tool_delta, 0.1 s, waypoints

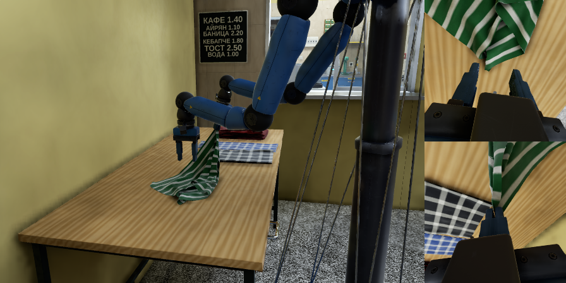R 16 346 1651, -23 96 13, -88 -15 -45, 2. L -107 395 1311, 0 100 0, 97 0 -24, 50. Base. Camera 1359, 0 25 97, 100 2 0

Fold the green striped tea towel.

R524568505497502488498 L437502499500500487500 B500500437
